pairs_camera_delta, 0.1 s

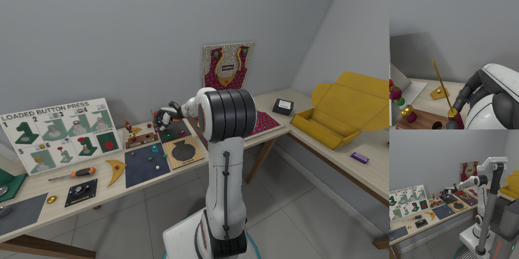R -241 -9 788, -64 74 19, -48 -58 66, 8, tips 24 45 154, 25 84 156, 9 64 89, -14 61 79, -31 59 72. Base. Camera 595, 0 -75 -66

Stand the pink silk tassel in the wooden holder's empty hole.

position x=-6 y=+3 z=-1 rotation rx=-0.1 ry=-0.1 rz=+0.2 grip=-8 thumb thumb_x=+1 thumb_y=+6 thumb_z=-2 index index_x=+1 index_y=-6 index_z=-3 middle middle_x=+0 middle_y=+0 middle_z=-1 ring ring_x=+0 ring_y=+0 ring_z=+0 little little_x=+1 little_y=+0 little_z=+0 | base forward=+0 left=+0 turn_left=+0.0
